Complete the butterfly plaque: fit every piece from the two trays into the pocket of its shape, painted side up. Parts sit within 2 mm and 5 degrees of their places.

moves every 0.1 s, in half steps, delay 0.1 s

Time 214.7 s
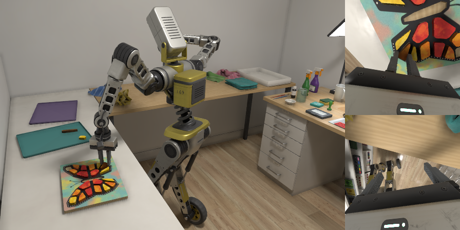C523 R494627747500600500558500581110e565580745 L427682526500600500401500513023e454561537

hold
hold
hold
L500500500500500500515
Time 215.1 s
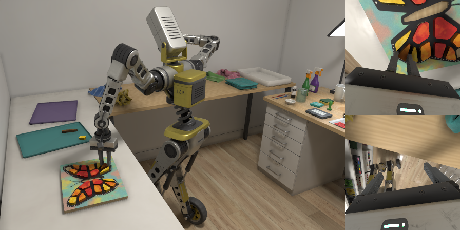C523 R494628747500600500558500581110e565580745 L427682526500600500401500513023e454561536

L500500500500500500503
L500492500500500500495
L500480500
L495472507500504500500
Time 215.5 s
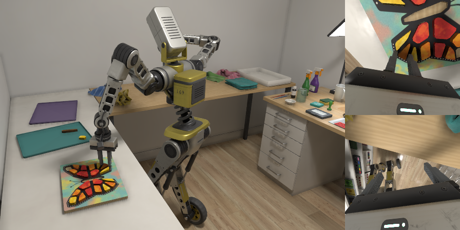C523 R494627747500600500558500581110e565580745 L427680526500600500401500513030e455560537

L488472519500510500496
L476476536500520500514
L463480556500534500500
L451484573500546500500
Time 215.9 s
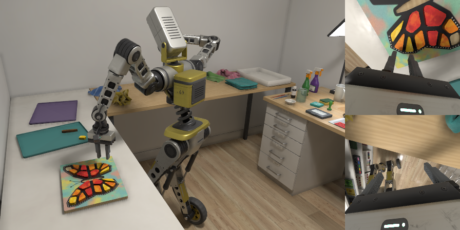C523 R494627747500600500558500581110e565580745 L422675534500600500404500528044e455556541

L442490584500552500500
L440496590500554500500
L439500592502554500500
L439500592502554500500e446514512
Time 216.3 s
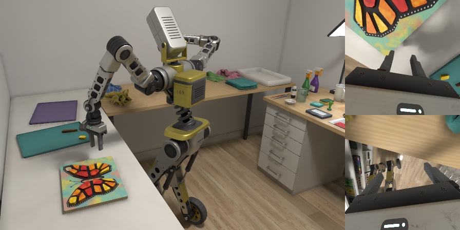C523 R494628747500600500558500581110e565580745 L409674553500600500423500564044e444556544

L439500592500556500500e442520512
L439500592500556500500e445528506
L439502592502554502500e443538502
L437506592502554502500e439548501
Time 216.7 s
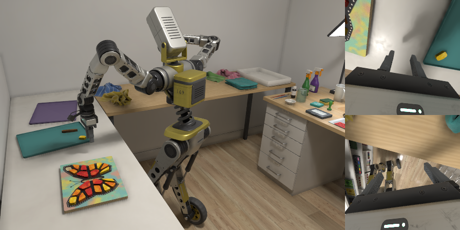C523 R494627747500600500558500581110e565580745 L395674573500600499455501589044e431562546

L437512592502556500500e433560504
L442518586502552500500e435566509
L449520577502546502500e442564516
L459518562502536502500e454548519
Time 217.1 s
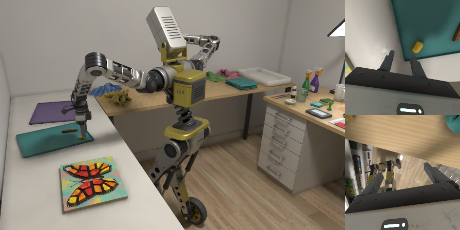C523 R494628747500600500558500581110e565581745 L383677591500600500493500600044e417576548

L473514541502524500500
L485508522502514500500
L493502509
hold
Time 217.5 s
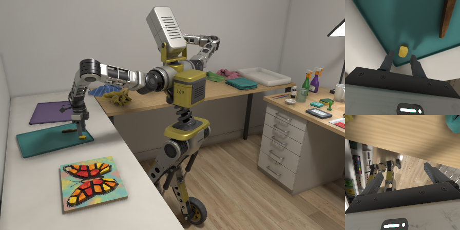C523 R494627747500600500558500581110e565580745 L379680597501600500505500600044e412580551

L500500502500500502500
hold
L500500500
L500504500500500500495
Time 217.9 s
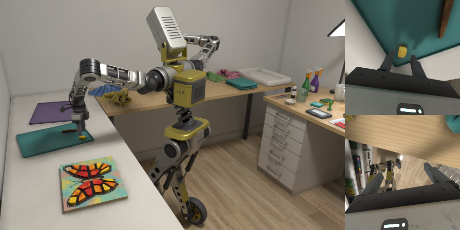C523 R494628747500600500558500581110e565580745 L379680597500600500505500600044e412580551

L500510500
L500518500500500500495
L500522500
L500520500
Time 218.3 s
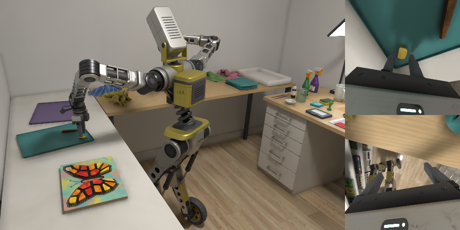C523 R494628747500600500558500581110e565580745 L379683597500600500505500600034e411581552

L500514500
L500508500
hold
L500500500500500500495
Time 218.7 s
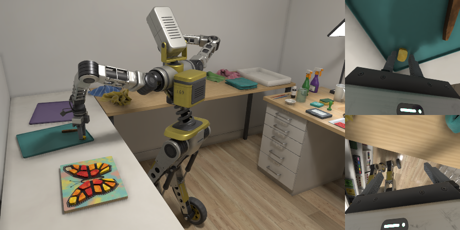C523 R494628747500600500558500581110e565580745 L379685597500600500505500600034e410582553

hold
L500500500500500500495
hold
L500500500500500500495
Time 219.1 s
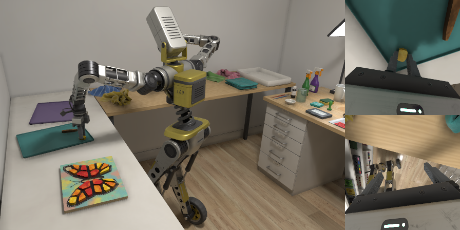C523 R494628747500600500558500581110e565580745 L379685597500600500505500600024e410582553

hold
L500490500500500500495
L500474500
L503464494500496498500
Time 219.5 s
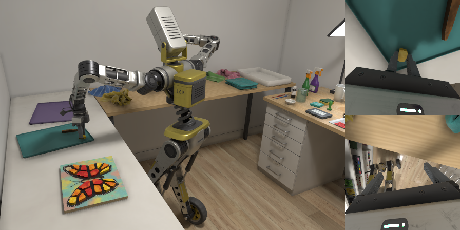C523 R494628747500600500558500581110e565580745 L379682597500600500505500600023e411581552

L502464484500486498500
L504468466500472500500
L504472446498456500500e539470474
L506480430500442500500e540464482
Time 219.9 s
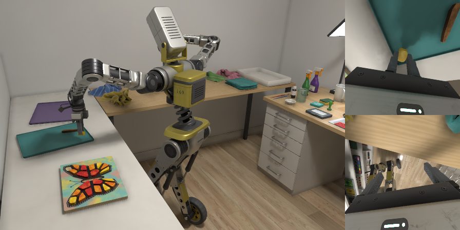C523 R494628747500600500558500581110e565580745 L379675590500600500485500599023e418577546

L507488420500432500500
L508494414498428500500
L508498412498428500500
L508500414500428500500
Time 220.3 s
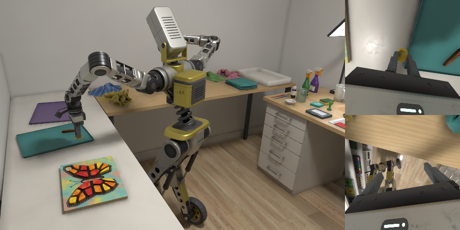C523 R494628747500600500558500581110e565580745 L381673572500600500437500577023e427570544

L508500414500426500500
L508500414498426498500e520480500
L508500414498428498500e514486502
L508502414500428500500e514492498
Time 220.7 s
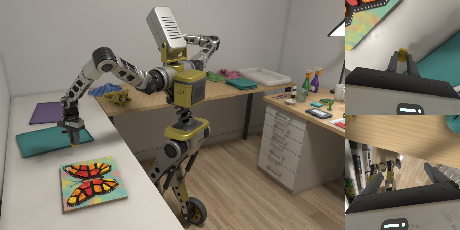C523 R494628747500600500558500581110e565581745 L383673553500600500405500532023e432566543

L508502414500428502500
L508504412498428500500
L506510414498428500500
L507518420500432500500
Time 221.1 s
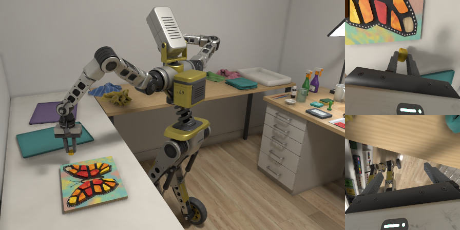C523 R494627747500600500558500581110e565581745 L385675534500600500403500477023e434567541

L506520428500440500500
L504518444500454500500
L502512462500470500500e502518486
L502508480498484500500e505512489
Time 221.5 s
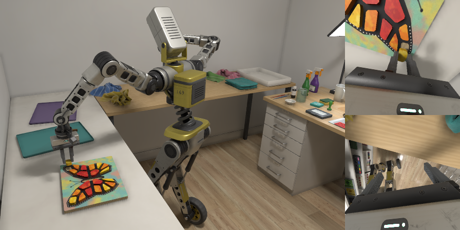C523 R494627747500600500558500581110e565581745 L386678522500600501417500444023e433571538

L503504492498494500500
hold
L500500500500500500500
hold
L500502500
L500506502500498500500
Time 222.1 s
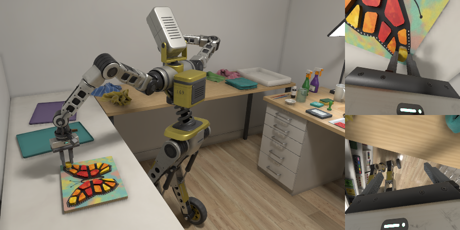C523 R494628747500600500558500581110e565581745 L386679521500600500419500442023e434572537

L500510502500496500500
L500512502
L498510500
L498508500
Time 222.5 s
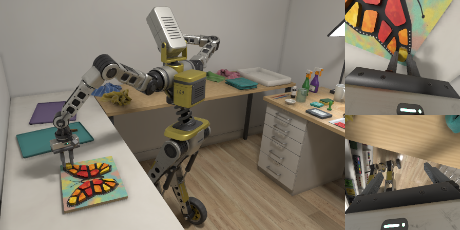C523 R494628747500600500558500581110e565581745 L386681521500600500420500440023e433573537

L500506500
L500506500
hold
hold
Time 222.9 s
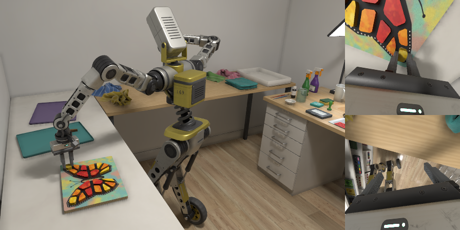C523 R494628747500600500558500581110e565581745 L386682521500600500420500440023e432574537

hold
L500500500500500500514
L500500500500500500504
L500492500500500500495
